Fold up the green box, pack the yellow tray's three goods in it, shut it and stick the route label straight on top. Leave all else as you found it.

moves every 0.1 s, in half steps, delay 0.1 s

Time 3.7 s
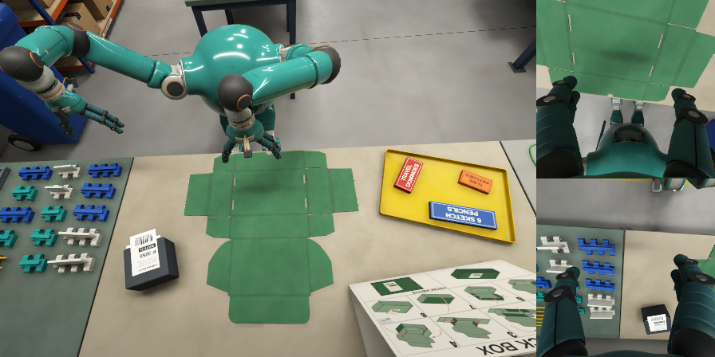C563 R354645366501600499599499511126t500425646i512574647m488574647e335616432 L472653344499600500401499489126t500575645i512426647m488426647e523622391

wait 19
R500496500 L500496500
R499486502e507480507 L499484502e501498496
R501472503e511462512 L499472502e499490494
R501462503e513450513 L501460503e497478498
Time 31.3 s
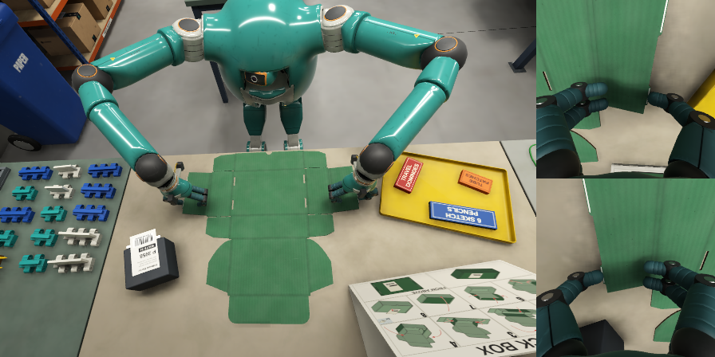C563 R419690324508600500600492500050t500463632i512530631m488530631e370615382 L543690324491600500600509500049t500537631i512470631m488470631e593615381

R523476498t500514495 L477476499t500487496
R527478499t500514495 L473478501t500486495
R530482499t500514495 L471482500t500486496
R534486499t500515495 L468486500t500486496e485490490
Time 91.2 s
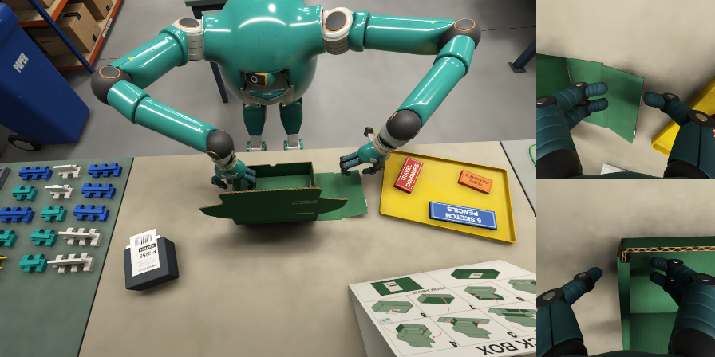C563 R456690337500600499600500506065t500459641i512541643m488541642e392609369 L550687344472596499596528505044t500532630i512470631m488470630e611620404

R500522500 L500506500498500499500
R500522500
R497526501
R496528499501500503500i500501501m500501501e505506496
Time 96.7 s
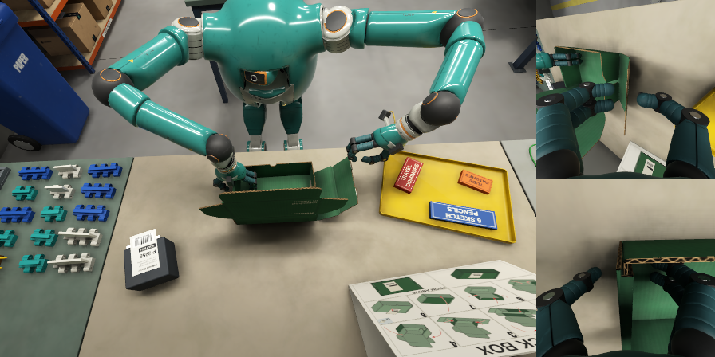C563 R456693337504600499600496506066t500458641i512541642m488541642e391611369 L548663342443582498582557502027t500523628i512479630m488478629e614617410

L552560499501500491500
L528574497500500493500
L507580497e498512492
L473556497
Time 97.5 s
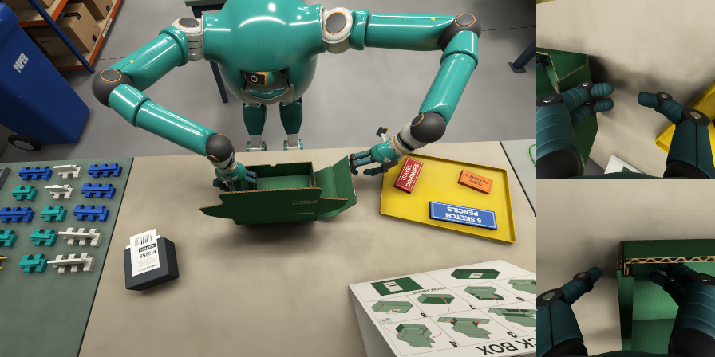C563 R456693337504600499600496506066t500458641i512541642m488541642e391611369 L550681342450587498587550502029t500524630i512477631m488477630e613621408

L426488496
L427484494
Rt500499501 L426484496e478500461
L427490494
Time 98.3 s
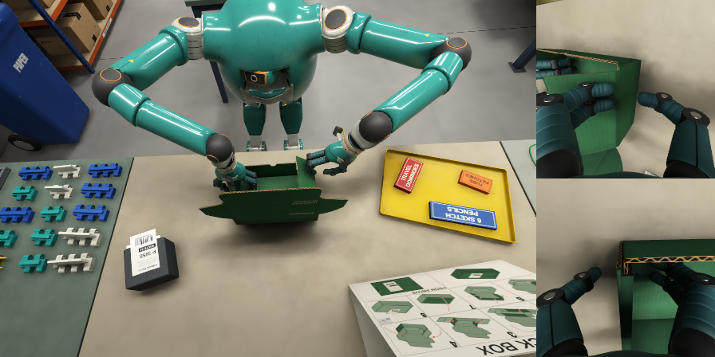C563 R456693337504600499600496506066t500458642i512541643m488541643e391611369 L519677341450587499587550502027t500524630i512479629m488479629e604624391

L479522498502500479500i500495504m500495504
L492520497502500472500i500494504m500495504
L499518497501500469500m500496503
Rt500499500 L502516497501500469500i500497502e466488468
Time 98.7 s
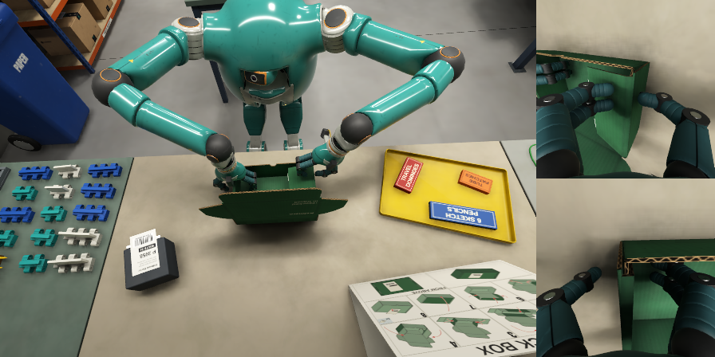C563 R456693337504600499600496506066t500458642i512541643m488542643e391611369 L514680341461592499592539502030t500524630i512477630m488477630e598625385

L502514497500500471500e467486470
L502516497500500471500m500500501e464488471
Ri500509501 L502520497499498470500i500500501
L504522498497498472500i500501501m500501500
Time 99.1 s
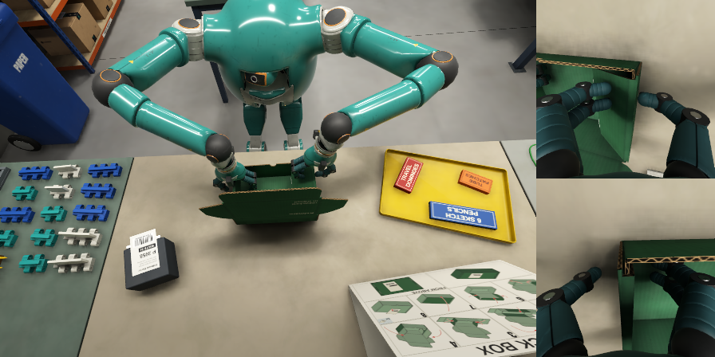C563 R456693337504600499600496506066t500458642i512542643m488542643e391611369 L514682341481598499598519502032t500524630i512474631m488475632e591622378

L504524498497500472500i500502500m500502500
Rm500506501 L502526497497500476500
L502530497496500485500i500503499m500502499
L502530497495500489500m500502499
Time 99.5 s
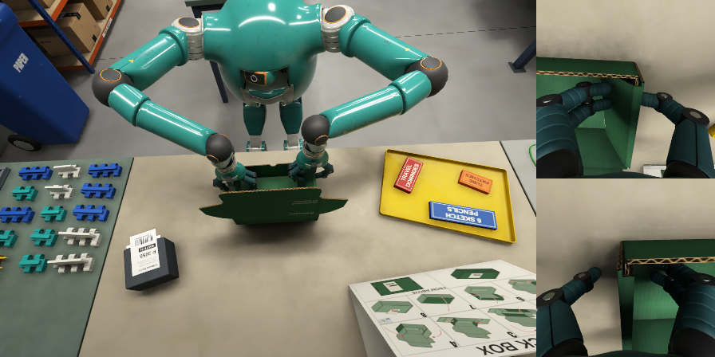C563 R456693337504600499600496506067t500458641i512542642m488542643e391611369 L514687341500600496600500503032t500524630i512475632m488475632e583622372

Ri500508502m500505501 L502530497497500491500i500503499m500502499
L501522498497500493500
hold
L502504497i500502500
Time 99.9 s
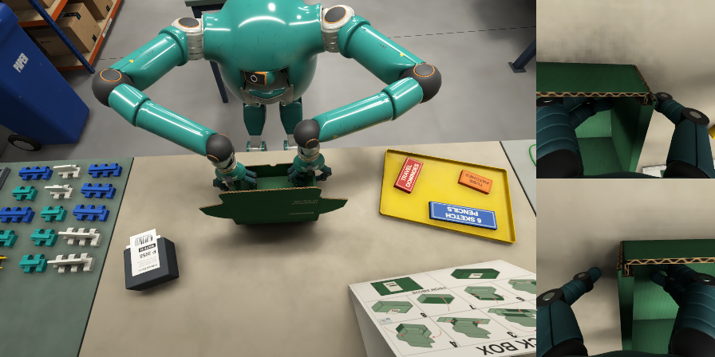C563 R456693337504600499600496506067t500458641i512542642m488542642e391611369 L515692341507600493600493503030t500524630i512476631m488477631e580624371

hold
Rm500505501
Lt500498500m500503500
Rm500504502 Lt500495500i500501500m500505500
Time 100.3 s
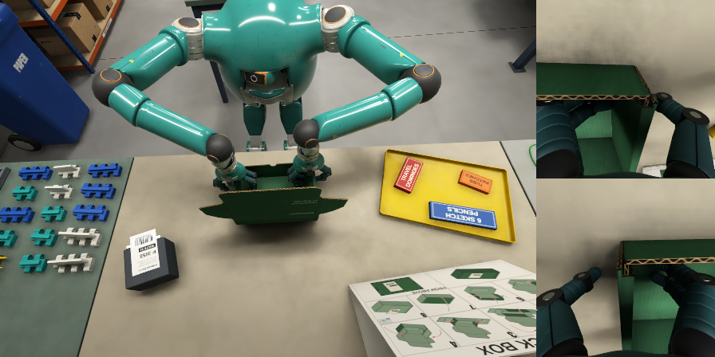C563 R456693337504600499600497506067t500458641i512542642m488542642e391611369 L515692341507599493600493503029t500524630i512477631m488478631e580624371

Ri500508503 Lm500501500
Rt500500501 Lt500501500
Lt500497497i500505498m500505497
Ri500508502 Lt500491494i500510496m500511495
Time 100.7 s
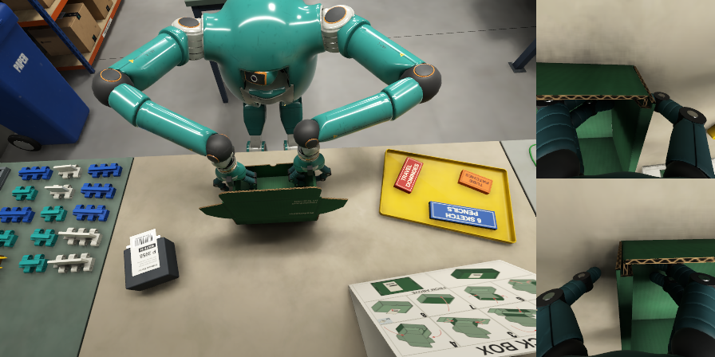C563 R456693337504600499600496506067t500457642i512541643m488541643e391611369 L515692341507599493600493503026t500522630i512477631m488478631e580624371

Lt500484491i500514493m500515492
Lt500486492m500513494
Lt500485492i500513494m500514494
L501500498
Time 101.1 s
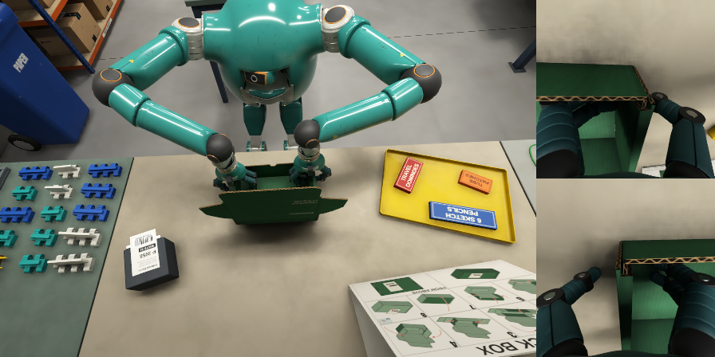C563 R456693337503600499600497506066t500457642i512541643m488541643e391611369 L515692341507599493600493503017t500518628i512483628m488484629e580624371

Rt500501500 L501500498t500486493i500509497m500511496
L501498498t500487493i500509497m500510496
Rm500505501 L501498498t500487494m500510496
L501498498t500488494i500508498m500510496
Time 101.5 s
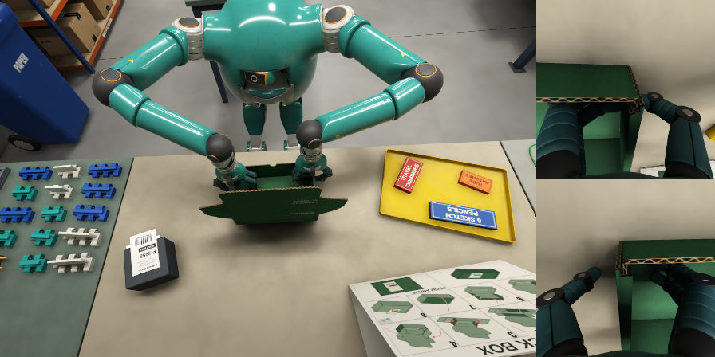C563 R456693337504600499600497506066t500457642i512541643m488541643e391611369 L517692341507599493600493503005t500512626i512489627m488490628e582624371

L502498497t500488493i500509497m500511495
Rt500501500i500508502m500504501 L502500497501500498500t500487493i500510496m500512494
Li500511495m500513493
Lt500487492
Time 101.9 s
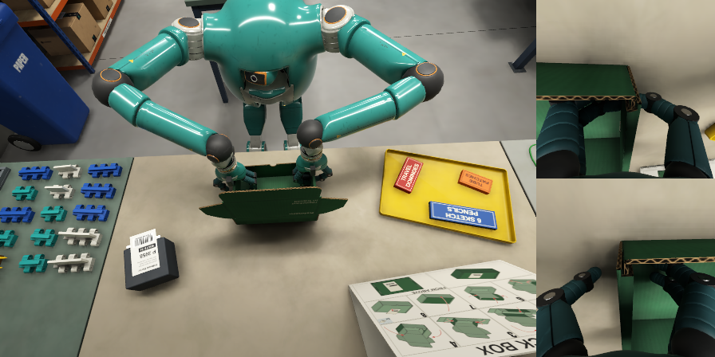C563 R456693337504600499600496506066t500458642i512541643m488542643e391611369 L517692341507600493600493503004t500511628i512489629m488489630e582624372

hold
R499526502
R499492502t500501500
R500446500
R504404498i500501500m500499500
R504392498498500499500i500495499m500497499e497448519
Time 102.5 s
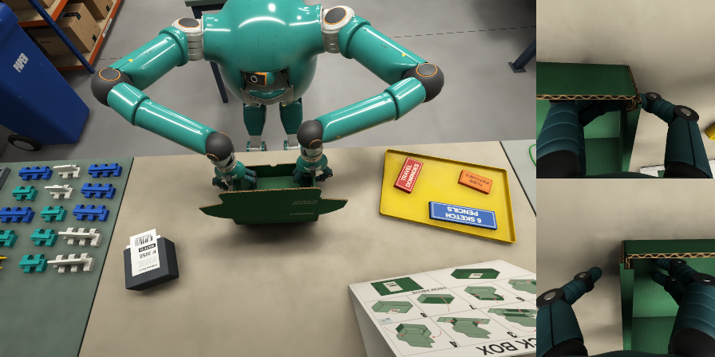C563 R456689337502600500600498506071t500458642i512548645m488545644e391609370 L517692340507600493600493503004t500511628i512489629m488489630e582624372

R518414491497500486500i500493498e493462517
R538444480496500473500t500499500e490492508
R548466475496500466500m500499500e486510503 L500502500
R551476474496498463500
